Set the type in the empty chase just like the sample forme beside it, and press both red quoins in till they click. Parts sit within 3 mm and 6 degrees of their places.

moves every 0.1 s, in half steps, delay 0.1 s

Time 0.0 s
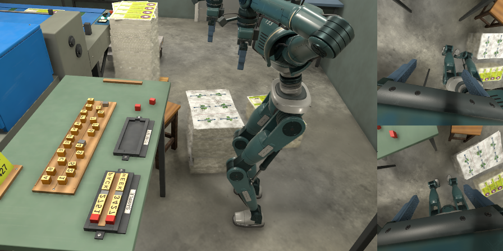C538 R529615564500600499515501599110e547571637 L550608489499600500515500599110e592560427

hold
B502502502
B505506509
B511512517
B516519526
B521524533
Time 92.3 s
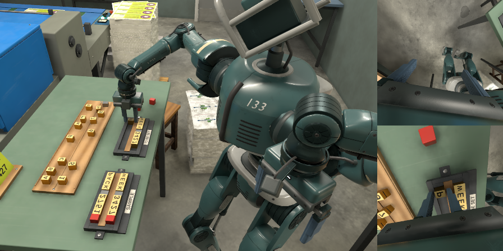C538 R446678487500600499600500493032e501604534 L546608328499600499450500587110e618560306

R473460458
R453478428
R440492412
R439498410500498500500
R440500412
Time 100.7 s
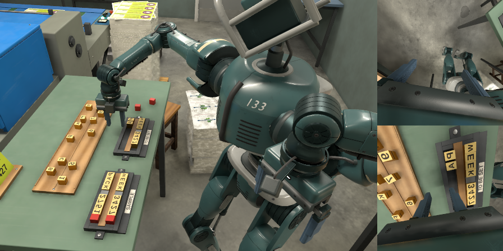C538 R431670465500600500600500495044e477600523 L546608328499600499450500587110e618560306

R430500419500498500500
R430498419e424478421
R430498419501496502500
R428498420
R431500421
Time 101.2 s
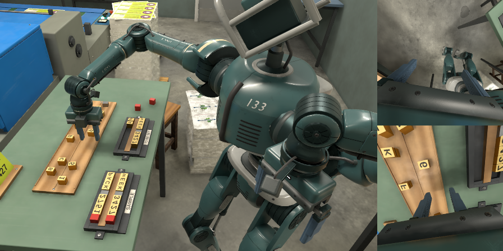C538 R412670443500600500600500497044e456595501 L547608328499600499450500587110e618560306

R431500421500498500500
R433500425501496502500
R447508440
R464516458
R481512481
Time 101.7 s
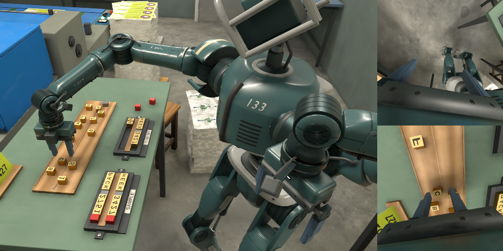C538 R397672425501600501600499499044e446598478 L547608328499600499450500587110e618560306

R494504497498500501500
hold
hold
R500518500500498500489
R498534501
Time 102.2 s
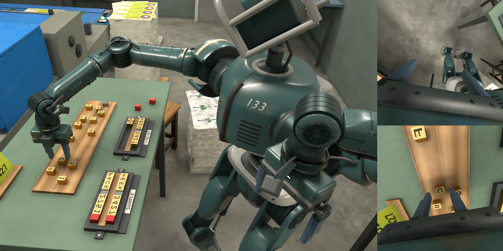C538 R397673424500600500600500499044e446599477 L547608328499600499450500587110e618560306

R499528503
hold
hold
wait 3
R500500500500500500482
hold
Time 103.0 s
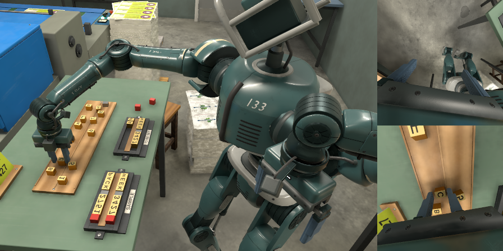C538 R396677425500600500600500500033e446600477 L547608328499600499450500587110e618560306

hold
hold
hold
hold
R500484500e498486501
R499458498
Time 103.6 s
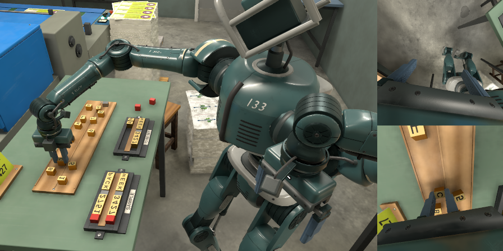C538 R397677425500600500600500500023e446599477 L547608328499600499450500587110e618560306

R514444513501500502500
R541452539501502502490
R561468563499502503500
R573488572499502503500
R577500577499502503500
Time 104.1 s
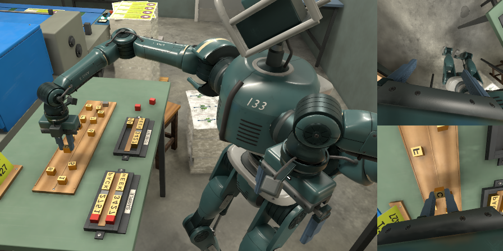C538 R406666434498600500600502499023e453594495 L547608328499600499450500587110e618560306

R577504577500504504500
R578504579
R578504579501502502500
R577504577500502504500
R575504578500504504500
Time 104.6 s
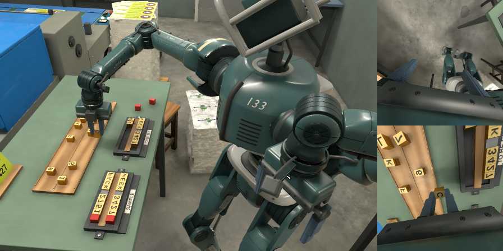C538 R426667455493600500600507496023e473598520 L546608328499600499450500587110e618560306

R574506576e603530565
R573508574501502502500e609536560
R561518558501502502500e590530541
R537534535501502502500
R516536517
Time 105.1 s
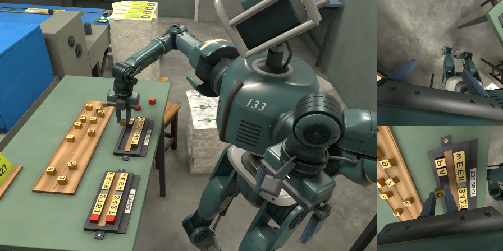C538 R444670474490599500599510494023e496605533 L547608329499600499450500587110e618560306

hold
hold
hold
R500500500
R501504502
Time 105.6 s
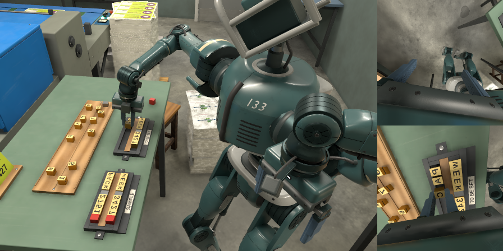C538 R445674475490599501599510494023e496605533 L547608328499600499450500587110e618560306

R501512506498500501500
R502512508
R504508507
R503508505499500494500
R497512504499500485500
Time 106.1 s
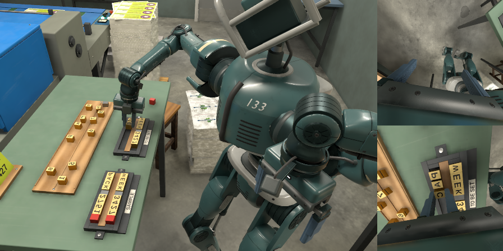C538 R446676477491600500599509493023e498605533 L547608328499600499450500587110e618560306

R497512504500500482500
R499510503501500488500
R501506502
R500502500
hold
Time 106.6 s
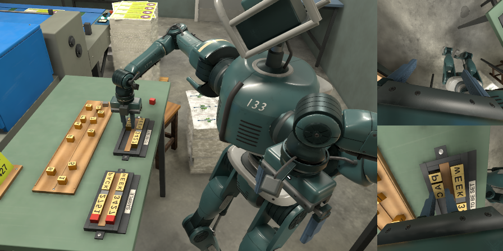C538 R445678477500600500600500493023e494604532 L547608328499600499450500587110e618560306

hold
R500502500500500500510
R500502500500500500509
hold
hold
R497484499
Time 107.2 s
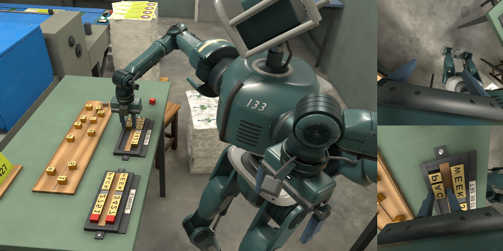C538 R445679477500600500600500493032e493604532 L547608328499600499450500587110e618560306

R493460499
R472454499500502500512
R435470496500504500500
R407486495500506500500
R395494495500506500500
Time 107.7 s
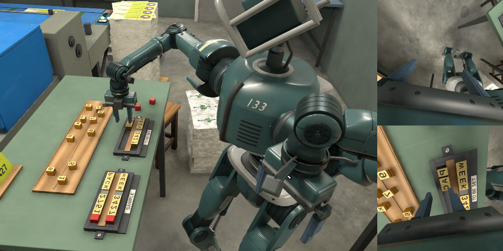C538 R436671477500600500600500491044e486602528 L547608328499600499450500587110e618560306

R395496495500506500500
R396498496501506502500
R398500495501506502500e434482444
R398500495501506502500e433482438
R410502498501504502500e441486441
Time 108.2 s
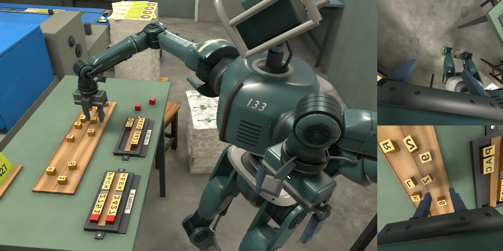C538 R408670475501600500599499486044e467597514 L546608328499600499450500587110e618560306

R434510499501504502500
R459514499
hold
hold
hold
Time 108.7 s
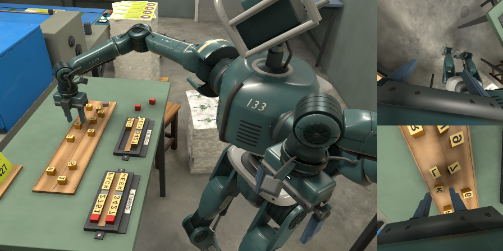C538 R395672474500600500599500483044e460597507 L546608328499600499450500587110e618560306

hold
R499520503500500500492
R497536504
R499528503
hold
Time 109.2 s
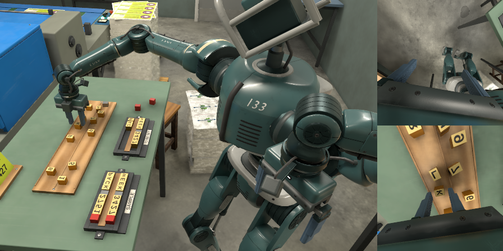C538 R395677475500600500599500483036e459598506 L546608328499600499450500587110e618560306

hold
hold
hold
hold
R500500500500500500479
hold
